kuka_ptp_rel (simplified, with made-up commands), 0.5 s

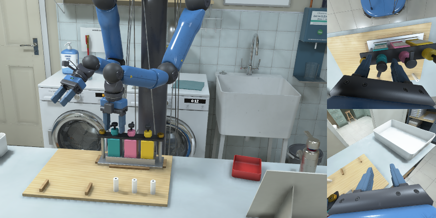R joints 8 -27 136 -23 -58 -153, 412 -338 231, 69 -44 -57, -53 -85 0, 48. L joints -36 28 79 0 -107 18, 495 -88 160, 0 1 -100, 32 95 1, 56. Torso joints 827. Base. Camera 1687 179 698, -93 -6 -35, -8 100 3

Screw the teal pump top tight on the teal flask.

L: PTP_REL {A1 -0.03, A2 0.04, A3 0.02, A4 -0.02, A5 -0.05, A6 0.39}
L: GRIP(15.7)
